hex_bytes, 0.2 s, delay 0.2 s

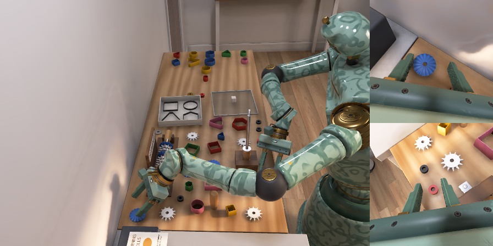R 236 883 847, -33 71 -62, -88 1 47, 38. L -210 889 730, -67 72 -18, -28 -2 96, 70. Base. Camera 937, -4 61 79, 100 6 0

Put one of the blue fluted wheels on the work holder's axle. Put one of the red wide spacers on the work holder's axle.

800800800800800800A757FC8017FC8008008005D1800800800
